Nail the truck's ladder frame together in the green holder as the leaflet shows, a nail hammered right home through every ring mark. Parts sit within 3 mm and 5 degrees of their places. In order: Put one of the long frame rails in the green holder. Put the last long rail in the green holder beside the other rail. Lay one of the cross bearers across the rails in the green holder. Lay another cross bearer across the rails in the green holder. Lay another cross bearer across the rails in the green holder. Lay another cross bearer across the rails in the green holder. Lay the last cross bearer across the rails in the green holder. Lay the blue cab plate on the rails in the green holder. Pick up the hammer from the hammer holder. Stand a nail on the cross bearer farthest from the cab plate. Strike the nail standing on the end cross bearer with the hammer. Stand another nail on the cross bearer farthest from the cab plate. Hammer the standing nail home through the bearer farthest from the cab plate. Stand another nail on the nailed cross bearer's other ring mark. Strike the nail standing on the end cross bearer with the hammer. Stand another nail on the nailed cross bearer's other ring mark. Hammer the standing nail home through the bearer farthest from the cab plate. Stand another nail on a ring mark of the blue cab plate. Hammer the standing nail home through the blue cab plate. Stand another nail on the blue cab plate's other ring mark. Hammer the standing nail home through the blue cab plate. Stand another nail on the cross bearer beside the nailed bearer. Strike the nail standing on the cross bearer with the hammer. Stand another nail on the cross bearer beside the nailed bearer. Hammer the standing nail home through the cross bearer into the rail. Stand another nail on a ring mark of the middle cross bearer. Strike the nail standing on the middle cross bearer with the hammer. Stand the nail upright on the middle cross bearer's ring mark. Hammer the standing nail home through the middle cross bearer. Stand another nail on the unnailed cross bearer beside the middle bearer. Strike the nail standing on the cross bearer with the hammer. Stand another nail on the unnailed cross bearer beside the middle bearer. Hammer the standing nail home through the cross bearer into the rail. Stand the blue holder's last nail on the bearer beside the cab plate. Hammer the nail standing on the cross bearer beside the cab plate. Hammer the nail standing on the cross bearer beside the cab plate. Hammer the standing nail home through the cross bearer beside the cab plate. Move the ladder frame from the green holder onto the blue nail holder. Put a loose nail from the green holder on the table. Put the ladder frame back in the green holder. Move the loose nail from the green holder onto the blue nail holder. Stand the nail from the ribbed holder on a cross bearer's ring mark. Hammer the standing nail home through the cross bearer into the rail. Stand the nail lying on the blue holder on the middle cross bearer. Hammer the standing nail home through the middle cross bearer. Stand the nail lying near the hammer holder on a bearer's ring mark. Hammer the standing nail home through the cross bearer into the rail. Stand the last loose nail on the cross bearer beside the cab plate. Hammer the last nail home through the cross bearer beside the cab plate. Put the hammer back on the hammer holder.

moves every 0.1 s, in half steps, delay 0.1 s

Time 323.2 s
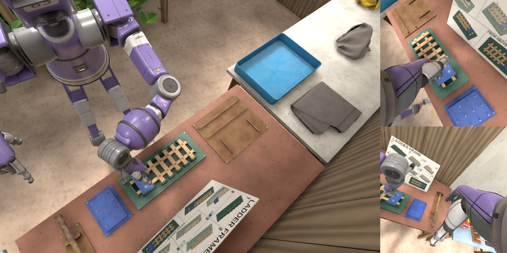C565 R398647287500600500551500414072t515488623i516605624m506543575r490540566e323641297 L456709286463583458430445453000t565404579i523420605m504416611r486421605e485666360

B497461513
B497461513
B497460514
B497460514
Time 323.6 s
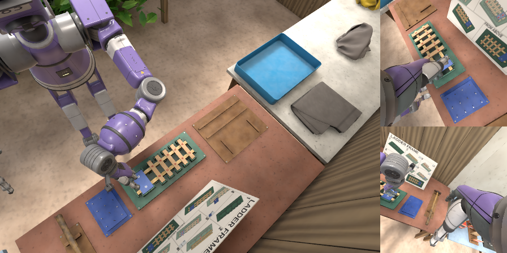C565 R388647280500600500555500416072t515488623i516605624m506543575r490540566e312641286 L445709281465583457432445451000t565404579i523420605m504416611r486421605e471666356

B496460513
B496459514
B497459514
B497460513
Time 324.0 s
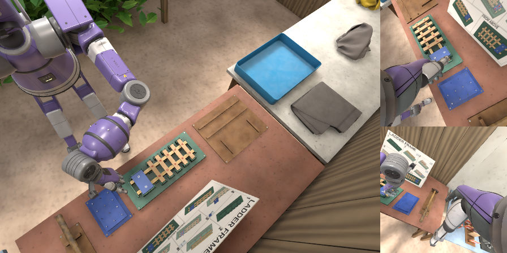C565 R377647272500600500558500419072t515488623i516605624m506543575r490540566e302641275 L435709276467583455434445448000t565404579i523420605m504416611r486421605e458666352

L502502498 B497460513
B497461514
B497462513
B496463513
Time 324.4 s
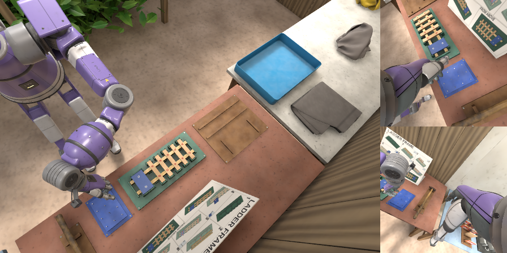C565 R368647264500600500562500421072t515488623i516605624m506543575r490540566e292641264 L425709270469583454437446445000t565404579i523420605m504416611r486421605e444666347

B497464512
B497465512
B497465512
B497468511
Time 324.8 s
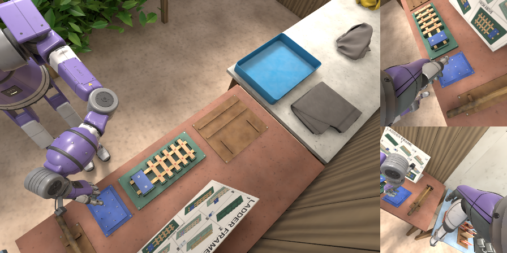C565 R359647256500600500564500424072t515488623i516605624m506543575r490540566e283641254 L416709264470583453439446443000t565404579i523420605m504416611r486421605e433666342

B497469510
B498470510
B498472510
B498473509
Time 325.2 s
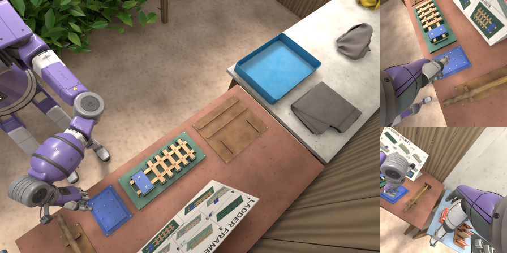C565 R352647249500600500567500426072t515488623i516605624m506543575r490540566e276641245 L408709259472583452440445441000t565404579i523420605m504416611r486421605e423666338

B498476508
B498478507
B498480507
B498482506
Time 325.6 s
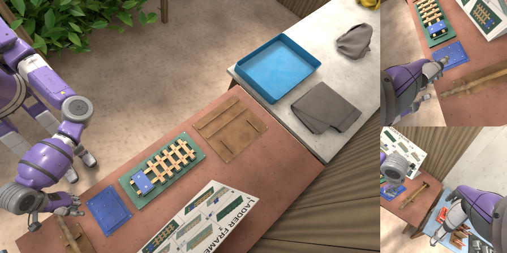C565 R346647244500600500569500427072t515488623i516605624m506543575r490540566e271641238 L403709255473583451442446440000t565404579i523420605m504416611r486421605e416666334

B498485505
B499487504
B499490504
B499492503
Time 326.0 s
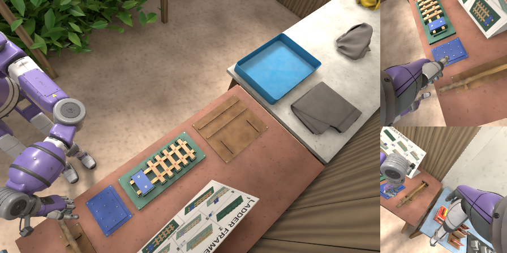C565 R343647241500600500570500428072t515488623i516605624m506543575r490540566e268641234 L399709252474583451443446439000t565404579i523420605m504416611r486421605e412666332

B500494502
hold
hold
hold
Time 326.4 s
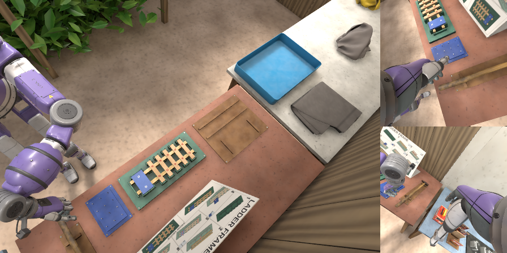C565 R342647239500600500570500429072t515488623i516605624m506543575r490540566e268641233 L398709251474583451443446438000t565404579i523420605m504416611r486421605e411666331

hold
hold
hold
hold
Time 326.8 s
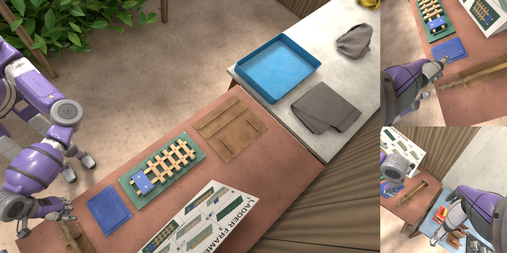C565 R342647239500600500570500429072t515488623i516605624m506543575r490540566e268641233 L398709252474583451443446438000t565404579i523420605m504416611r486421605e411666331

hold
L502514496503496494500
L505532492505490489500
L507550489508484485500
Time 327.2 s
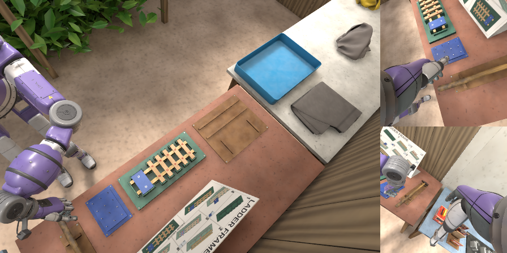C565 R342647240500600500570500429072t515488623i516605624m506543575r490540566e268641233 L399712251479585452443449435000t565404579i523420605m504416611r486421605e409667329

L508558485508480483500
L508562485508482481500
L507562489508484483500
L505552492505490489500
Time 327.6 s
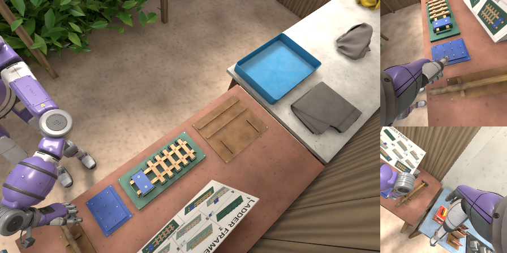C565 R342647239500600500570500429072t515488623i516605624m506543575r490540566e268641233 L401726248496590456447461425000t565404579i523420605m504416611r486421605e401670323

L502538496
L500520500
hold
L500500500
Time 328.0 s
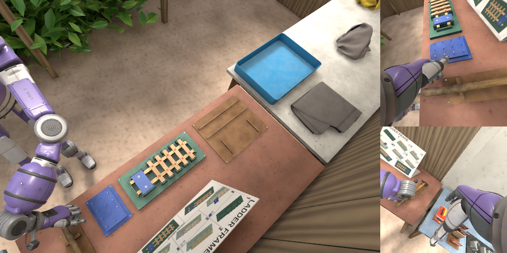C565 R342647240500600500570500429072t515488623i516605624m506543575r490540566e268641233 L402731248499590456447462424000t565404579i523420605m504416611r486421605e399672322

hold
L500504500
L500522500498498500500
L498538498e490510497
L487534489
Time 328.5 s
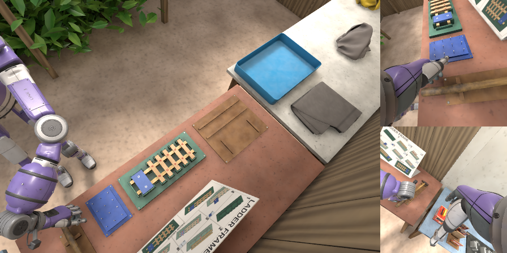C565 R342647240500600500570500429072t515488623i516605624m506543575r490540566e268641233 L402735247499590456448462424000t565404579i523420605m504416611r486421605e397674322

L478518479
L472508477
L472502479500500502500
L481498486494500513500m500501501
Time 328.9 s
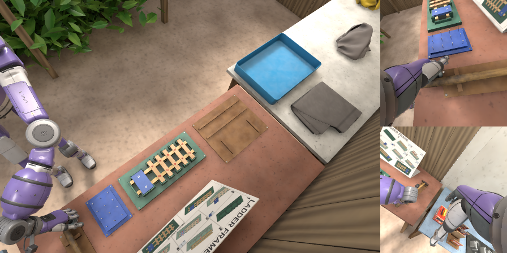C565 R342647240500600500570500429072t515488623i516605624m506543575r490540566e268641233 L396737243499590456448462424000t565404579i523420605m505415610r486421605e391674317

L494492495487502525500
L502488500485502531500
L504486502485502531500
L502486500485502529500
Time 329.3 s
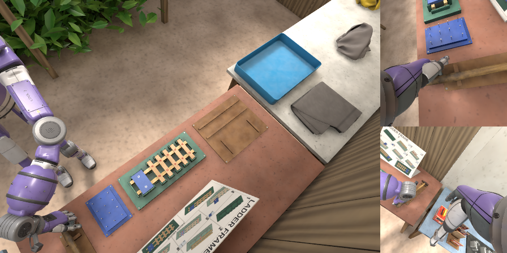C565 R342647240500600500570500429072t515488623i516605624m506543575r490540566e268641233 L395735242481583448456445429000t565404579i523419605m505416611r486421605e397676323

L502484500487502529500r500501500
L502486502487502531500e527504527
L502486502487504531500
L502484500485504529500
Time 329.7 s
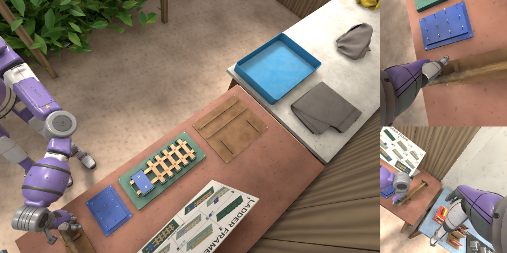C565 R342647239500600500570500429072t515488623i516605624m506543575r490540566e268641233 L395731242463571440469430436000t565404579i523419605m505416611r486422606e403677329

L502484500483504528500r501501500
L502484500481504528500
L500484498481504528500
L500484498483504528500
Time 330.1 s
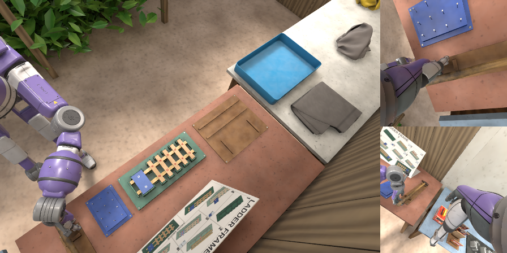C565 R342647240500600500570500429072t515488623i516605624m506543575r490540566e268641233 L394727242448553433483417447000t565404579i523419605m505416611r487422606e405680335

L500486500483504528500
L500486500481504528500
L502484498481504528500r499500500
L500484498483504528500
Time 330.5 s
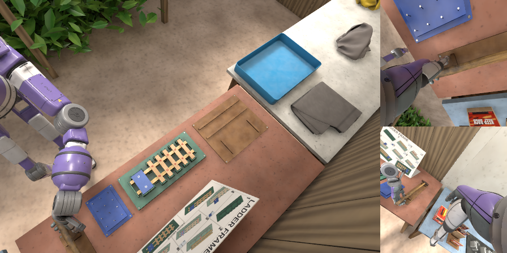C565 R342647240500600500570500429072t515488623i516605624m506543575r490540566e268641233 L394723241437531429500408460000t565404579i523419605m505416611r487422606e406684338

L498486498483504526500m500508496r500508496
L498492496486502515500m500514492r500501500
L498498496492498499500m500514492
L498500496497496494500m500512491
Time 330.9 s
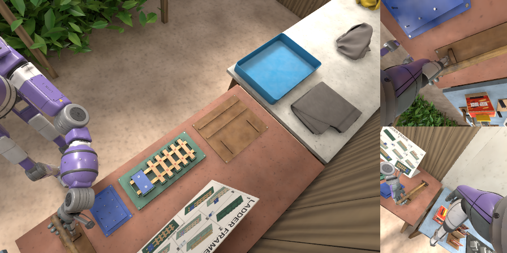C565 R342647239500600500570500429072t515488623i516605624m506543575r490540566e268641233 L394720240434517427510405469000t565404579i523419605m505429604r487424605e405686339

L500502496497496494500m500510490
L501500494497496494500m500509489
L498500496497496494500t499500500i500507495m500502498r500506495
L498500496497496492500t497499500i500508495m500502497r500507495
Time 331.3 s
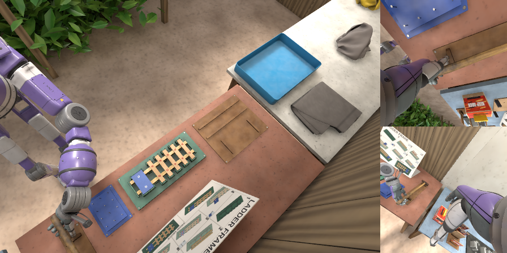C565 R342647239500600500570500429072t515488623i516605624m506543575r490540566e268641233 L394721239437518425506404472000t564404579i523421604m505439593r487425605e405687341

L498502496497496492500t496498500i499508495m500503497r501507495
L501500494497496494500t495498499i499507496r501506496
L501500494497496494500t495498499i500507496m500503496r501506496
L500500496497496494500t495498499i500506496m500503496r500506496
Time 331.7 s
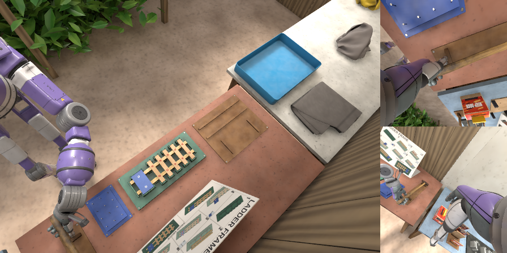C565 R342647239500600500570500429072t515488623i516605624m506543575r490540566e268641233 L394721238440520423501403474000t559402579i522431597m505442590r488434598e405688342

L498500496497496494500t496498499i500504497e505500507
L499500494497496494500i500504497m500502496r500503498
L501500494497496494500i500504497m500502496r500503497
L500500498496498496500m500502496r500503497
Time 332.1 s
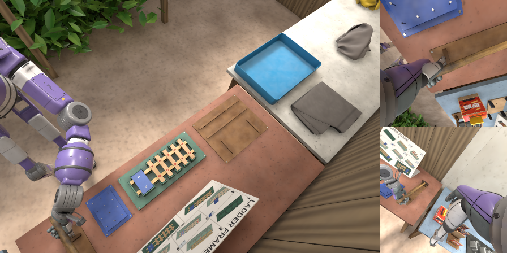C565 R342647239500600500570500429072t515488623i516605624m506543575r490540566e268641233 L394721237443521420498403477000t555400578i523436594m505445585r488438594e406688343

Lt499500500i500503497m500502496r500503497
L500500500i500503497m500502496r500503497
Li500503497m500501496r500503497
Rt500503501i500498501 Lt502501501i500503497m500501496r500503497
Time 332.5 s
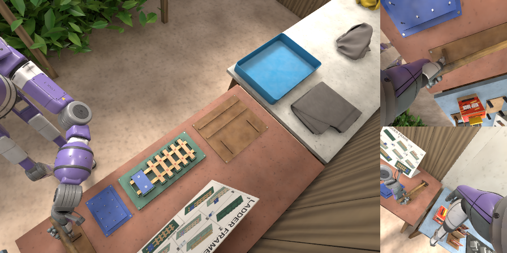C565 R342647239500600500570500429072t515488623i516605624m506543575r490540566e268641233 L394721237444520420497403477000t554400578i523440591m505448580r488442590e406688343

Rt500508501i500492501 L500502500502500498500t505502501i500503497m500501496r500503497
Rt500511501i500489501 L500504500505500494500t507503502i500503497m500501496r500502497
Rt500512500i500488500 L500506500505500494500t508504502i499503497m500501496r500502497
Rt500510498 L498504500505500494500i499503497m500501496r500502497
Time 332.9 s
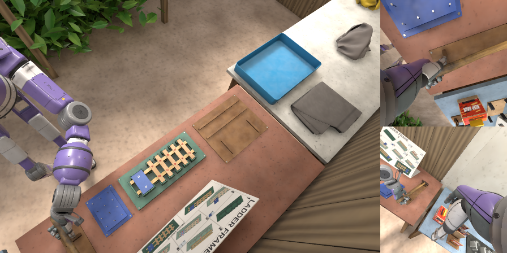C565 R342647239500600500570500429054t515499624i516593626m506543575r490540566e268641233 L394722237444524420494403475000t560402579i523443589m505449575r488445587e406688343

Rt500511492i500492491 L498504500505502494500i500503497r500502497
Rt500513483i500488483 L498504500505502494500i500502497m500500496r500502497
Ri500489484 L500506500505500494500i500502496m500500496r500502497
Rt501509489i501490490 L500506500505500494500i500502496r500502497
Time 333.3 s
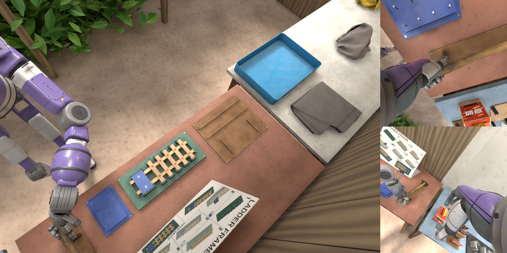C565 R342647239500600500570500429031t516515610i516578610m506543575r490540566e268641233 L394723237445529422490404472000t563403579i522446586m505450571r488447583e406687342

Rt501510496i501490497 L498506500505502494500i500502496m500500497r500502497
Rt501511499i501490500 L498504500505502494500i500502496m500500497r500502497
Rt501510500i501488500 L500504500505500494500i500502496m500500497r500501497
Ri501495500 L500504500505500494500m500500497r500501497
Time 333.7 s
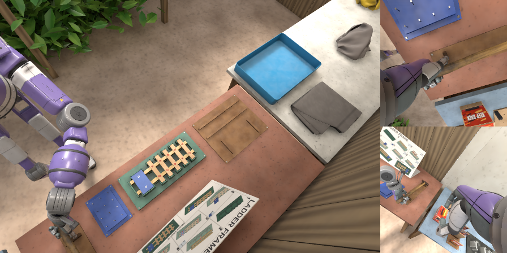C565 R342647239500600500570500429014t517526606i517567608m506543575r490540566e268641233 L393724237446533423486406469000t563404579i522449583m505451568r488449579e406686340

Rt501504500i501495500 L500506500505500494500i500502496m500500497r500501497
Rt500505500i500497500 L500506500505500494500m500500497r500501497
Rt500498499i501494498m500500499 L500506500505500494500i500502496m500500497r500501497
Rt500497500i500498500 L500504500505500494500m500500497r500501497
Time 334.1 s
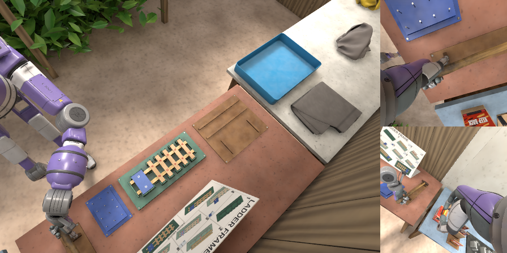C565 R342647239500600500570500429005t517531606i518561608m506543574r490540566e268641233 L393726237447538424482408466000t564404579i522451581m505452566r488450576e405686339

Rt500502500 L500504500505502494500i500502496m500500497r500501497
Rt501506498i501495498m500500499r500500499 L500504500504502496500m500499497r500501497
Rt500501500i500501500m500500501r500500501 L500504500504500496500i500501496m500499497r500501497
Rt500501500i500499500m500500501r500500501 L500502500504500496500i500501496m500499497r500501497
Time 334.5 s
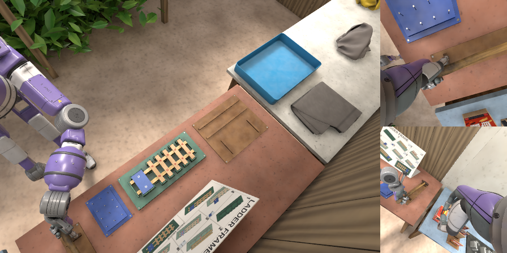C565 R342647239500600500570500429002t518533605i519557606m506543573r490540566e268641233 L393727237448542426479409464000t564404579i522454578m505453563r488451572e405685338

Ri499503501 L500502502504500496500i500501496m500499497r500500497
L500502502504500496500i500501496m500499497r500500497
L500502500504500496500i500501496m500499497r500500497
L500502500504500496500i500501496
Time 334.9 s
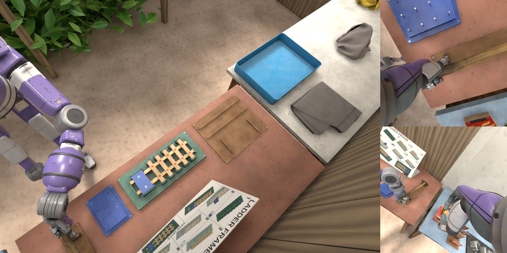C565 R342647239500600500570500429003t518533606i518560607m506543574r490540567e268641233 L393727237449546427476411461000t564404579i522456575m505453562r488452569e405684337

L502504502504500496500i500501496m500499497r500500497
L502504502506500497500i500501496
L500502500504500496500m500499497r500500497
L500502500504500496500i500501496
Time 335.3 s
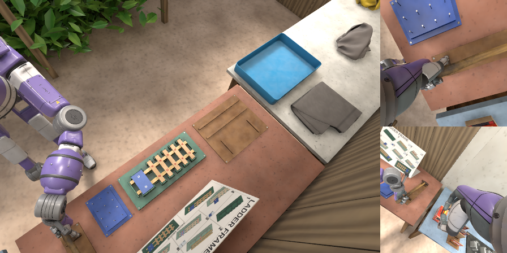C565 R342647239500600500570500429003t518533606i518560607m506543574r490540567e268641233 L394728237450549429473413458000t564404579i522457572m505454560r488453567e405683336

L500502502504500496500m500499497r500500497
L500502502504500496500i500500496
L500502500504498496500i500500496m500499497r500500497
L500504500504498496500
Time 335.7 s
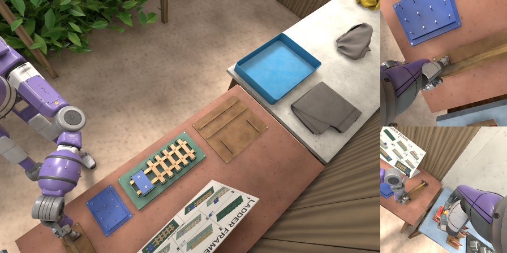C565 R342647239500600500570500429003t518533606i518560607m506543574r490540567e268641233 L394729238451553431471415456000t564404579i522458570m505455559r488454566e404682334

L502504502504500496500i501500496m500499497
L502502502505500494500r500500497
L502502502i500500496m500499497
L500502500504498496500i500500496
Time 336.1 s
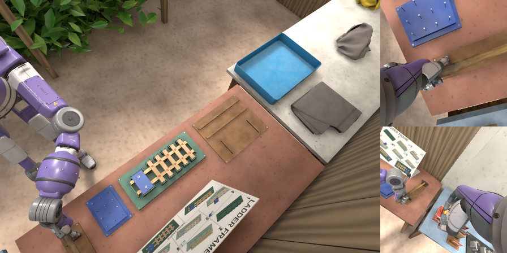C565 R342647239500600500570500429003t518533606i518560607m506543574r490540567e268641233 L394730238453556432468417453000t565404579i522459568m505455557r488455564e404682333

L500504502504498496500m500499497r500500497
L500502500504498496500i500500496
L500502500505500494500m500499497
L502502500i500500496r500500497
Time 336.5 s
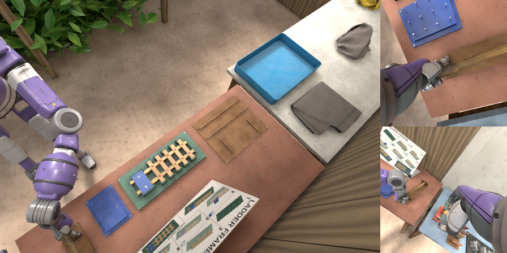C565 R342647239500600500570500429003t518533606i518560607m506543574r490540567e268641233 L394731238454560435466420450000t565404579i522460567m505456556r488456563e403681332

L502502502502498496500m500499497
L502502502504498496500
L500502500504500496500i500500496r500500497
L500504500504500496500m500499497
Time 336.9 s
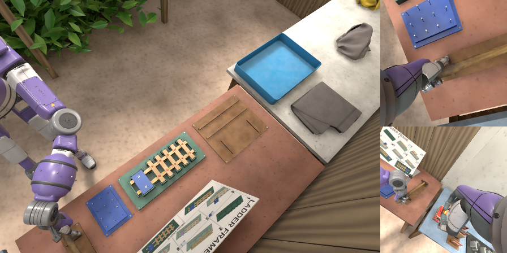C565 R342647239500600500570500429003t518533606i518560607m506543574r490540567e268641233 L394731238456563436464422448000t565404579i522461565m505456555r488457562e402680331

L500504500503500494500
L500502500503500494500i500500496r500499497
L500502502504500496500
L500502502504500496500m500498498r500499497
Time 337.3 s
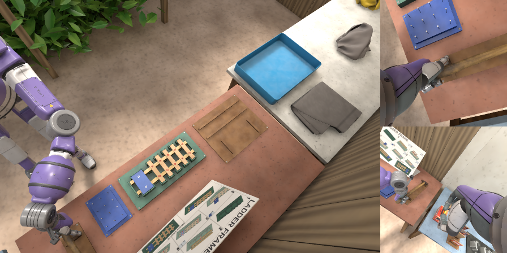C565 R342647239500600500570500429003t518533606i518560607m506543574r490540567e268641233 L394732239458566439461425446000t565404579i522462564m505457554r488458561e402679329

hold
Li500500496r500499497
hold
hold
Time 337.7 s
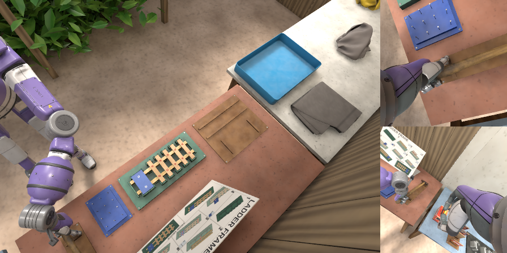C565 R342647239500600500570500429003t518533606i518560607m506543574r490540567e268641233 L394732239458568439460426445000t565404579i522462564m505457554r488458560e401679329

L500482500r500499497
L500464500e512480499
L502452500
L504452502498502498500r500499497
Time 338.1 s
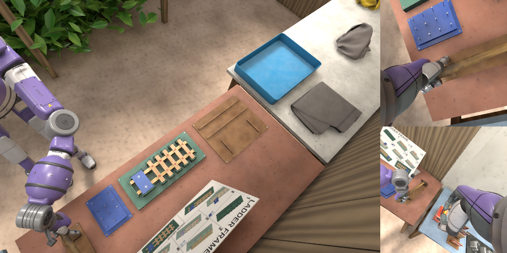C565 R342647239500600500570500429003t518533606i518560607m506543574r490540567e268641233 L394726239458568440461426445000t564404579i522462564m505457554r488459559e403676329

L507452509496506496500
L512450515494510495500
L527444531493518493500
L539440549493526491500r500499497
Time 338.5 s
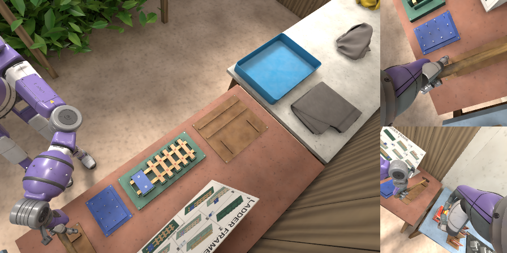C565 R342647239500600500570500429003t518533606i518560607m506543574r490540567e268641233 L397716243454567442456426449000t564404579i522462564m505457554r488459558e408673332

L548442560491532491500
L551444564489536491500
L553446564489536491500e549474568
L553446564489536491500r499499497
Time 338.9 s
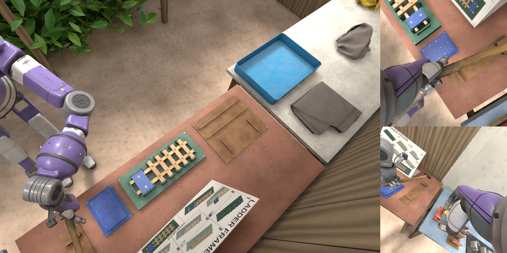C565 R342647239500600500570500429003t518533606i518560607m506543574r490540567e268641233 L407704257444567451441426466000t564404579i522462564m505457554r488460556e419668346

L553446566489538489500
L551446566489538491500
L551448564491536491500
L551446564489536491500r500499498
